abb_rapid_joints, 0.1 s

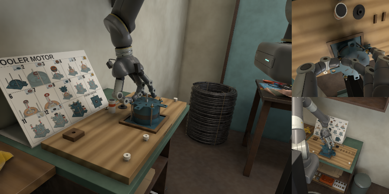R joints -32 54 -37 103 21 53 77, 558 0 116, -15 -11 -98, -39 -91 16, 2, tips 0 -14 157, 30 95 177, 0 12 161, -30 94 176. Torso joints 884. Camera 305 635 379, 28 -90 -34, -95 -32 6
MoveAbsJ [-32.3,54.2,-37.5,103.2,21.3,52.6,76.9], vmax, fine, tool0;
g_MoveTo 2.5;
Set_thumb [0.0,-14.3,157.4];
Set_index [30.3,94.9,176.5];
Set_middle [0.0,11.5,161.5];
Set_ring [-30.3,94.1,175.9];
Set_torso [884.2];

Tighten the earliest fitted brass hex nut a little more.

MoveAbsJ [-34.6,55.7,-40.4,103.4,24.4,53.5,85.8], vmax, fine, tool0;
g_MoveTo 0.5;
Set_thumb [0.0,0.9,148.3];
Set_index [30.3,94.8,176.6];
Set_middle [0.0,-17.5,139.4];
Set_ring [-30.3,94.2,175.8];
